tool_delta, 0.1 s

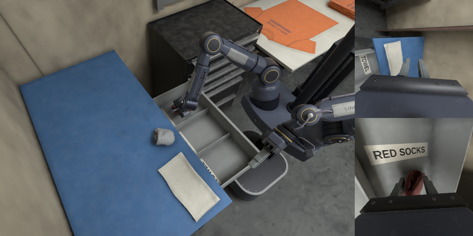R 21 1066 770, -30 85 44, -48 -53 70, 50. L 273 671 264, -63 60 -49, -53 -80 -28, 22. Base. Camera 1836, 2 83 55, 100 -2 0

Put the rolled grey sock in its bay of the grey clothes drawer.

R510513462518500502509 L503479543535501496534 B500500500
